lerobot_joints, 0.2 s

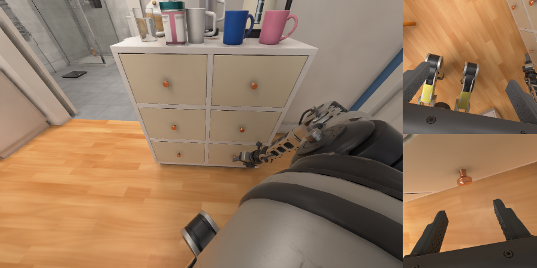R joints 24 74 -93 70 -99 -13 -120, 305 -542 132, 55 -2 -84, -64 -65 -40, 66. L joints 149 -17 -132 38 -13 109 -135, 399 -60 807, 0 0 -100, 0 -100 0, 110. Torso joints 20. Camera 102 -55 795, 55 -49 -68, -67 -75 0
{"right_j1.pos": 23.7, "right_j2.pos": 73.6, "right_j3.pos": -93.2, "right_j4.pos": 70.3, "right_j5.pos": -99.3, "right_j6.pos": -12.6, "right_j7.pos": -119.9, "right_grip.pos": 60, "left_j1.pos": 149.0, "left_j2.pos": -16.6, "left_j3.pos": -131.9, "left_j4.pos": 37.7, "left_j5.pos": -13.5, "left_j6.pos": 109.0, "left_j7.pos": -135.4, "left_grip.pos": 100, "t1.pos": 19.9}

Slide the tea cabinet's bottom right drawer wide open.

{"right_j1.pos": 23.6, "right_j2.pos": 72.4, "right_j3.pos": -93.5, "right_j4.pos": 68.4, "right_j5.pos": -100.1, "right_j6.pos": -13.2, "right_j7.pos": -118.5, "right_grip.pos": 60, "left_j1.pos": 148.9, "left_j2.pos": -16.6, "left_j3.pos": -131.9, "left_j4.pos": 37.7, "left_j5.pos": -13.5, "left_j6.pos": 109.0, "left_j7.pos": -135.4, "left_grip.pos": 100, "t1.pos": 19.9}
